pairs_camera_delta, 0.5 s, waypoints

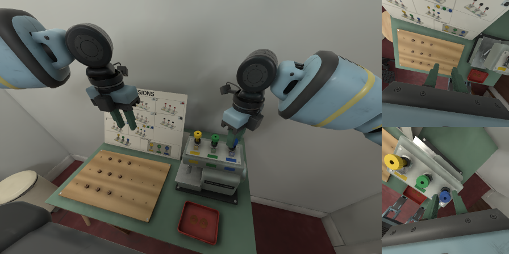R 136 41 398, 0 75 66, 78 -42 47, 33. L -197 -7 392, 0 75 66, 97 15 -17, 31. Base. Head 13 41. Camera 504, 0 -75 -66

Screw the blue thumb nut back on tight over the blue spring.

R: position x=+0 y=+1 z=+0 rotation rx=+0.0 ry=+0.1 rz=+0.1 grip=-14 | L: position x=+0 y=+0 z=+0 rotation rx=+0.4 ry=+0.6 rz=+0.6 | base forward=+0 left=+0 turn_left=+0.0 | head pan=-0.1 tilt=+0.0
